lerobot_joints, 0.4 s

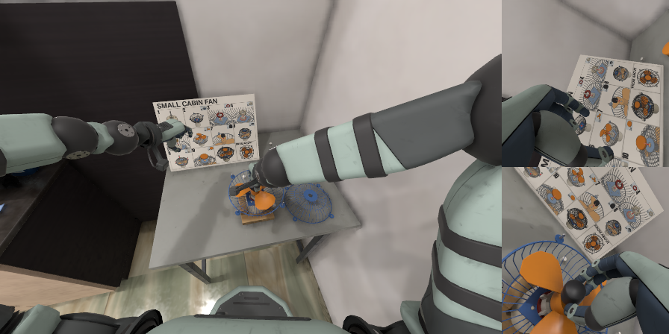R joints 149 1 47 122 36 2 12, 445 -3 160, -1 0 -100, 98 21 -1, 22, tips 12 22 104, 20 59 106, 5 54 104, -8 34 50. L joints 165 38 11 120 7 6 -56, 541 227 252, 41 1 -91, -79 50 -35, 31, tips 13 -9 104, 13 -69 105, 5 -37 62, -8 -34 56. Torso joints 669. Base. Camera 132 6 600, 66 1 -75, 2 -100 0
{"right_j1.pos": 149.3, "right_j2.pos": 0.9, "right_j3.pos": 46.9, "right_j4.pos": 121.6, "right_j5.pos": 35.7, "right_j6.pos": 2.1, "right_j7.pos": 11.9, "right_grip.pos": 27, "right_thumb_x.pos": 12.0, "right_thumb_y.pos": 22.1, "right_thumb_z.pos": 104.1, "right_index_x.pos": 20.3, "right_index_y.pos": 58.7, "right_index_z.pos": 105.6, "right_middle_x.pos": 4.9, "right_middle_y.pos": 54.3, "right_middle_z.pos": 104.3, "right_ring_x.pos": -8.1, "right_ring_y.pos": 33.8, "right_ring_z.pos": 50.1, "left_j1.pos": 164.7, "left_j2.pos": 38.1, "left_j3.pos": 10.8, "left_j4.pos": 120.4, "left_j5.pos": 6.9, "left_j6.pos": 6.2, "left_j7.pos": -56.4, "left_grip.pos": 38, "left_thumb_x.pos": 12.6, "left_thumb_y.pos": -9.4, "left_thumb_z.pos": 103.9, "left_index_x.pos": 12.9, "left_index_y.pos": -68.5, "left_index_z.pos": 105.0, "left_middle_x.pos": 5.4, "left_middle_y.pos": -36.9, "left_middle_z.pos": 62.1, "left_ring_x.pos": -8.3, "left_ring_y.pos": -33.5, "left_ring_z.pos": 55.6, "t1.pos": 669.4, "forward.pos": 0.0, "left.pos": 0.0, "turn_left.pos": 0.0}

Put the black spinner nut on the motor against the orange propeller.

{"right_j1.pos": 143.5, "right_j2.pos": 15.6, "right_j3.pos": 40.0, "right_j4.pos": 118.3, "right_j5.pos": 13.2, "right_j6.pos": -5.8, "right_j7.pos": -40.1, "right_grip.pos": 35, "right_thumb_x.pos": 12.0, "right_thumb_y.pos": 18.8, "right_thumb_z.pos": 104.0, "right_index_x.pos": 20.3, "right_index_y.pos": 62.2, "right_index_z.pos": 105.6, "right_middle_x.pos": 4.7, "right_middle_y.pos": 57.0, "right_middle_z.pos": 104.3, "right_ring_x.pos": -8.1, "right_ring_y.pos": 33.8, "right_ring_z.pos": 50.4, "left_j1.pos": 164.8, "left_j2.pos": 38.2, "left_j3.pos": 10.7, "left_j4.pos": 120.4, "left_j5.pos": 6.8, "left_j6.pos": 6.2, "left_j7.pos": -56.6, "left_grip.pos": 38, "left_thumb_x.pos": 11.8, "left_thumb_y.pos": -8.8, "left_thumb_z.pos": 104.0, "left_index_x.pos": 12.8, "left_index_y.pos": -68.5, "left_index_z.pos": 105.0, "left_middle_x.pos": 5.4, "left_middle_y.pos": -37.0, "left_middle_z.pos": 61.9, "left_ring_x.pos": -8.3, "left_ring_y.pos": -33.5, "left_ring_z.pos": 55.7, "t1.pos": 669.4, "forward.pos": 0.0, "left.pos": 0.0, "turn_left.pos": 0.0}
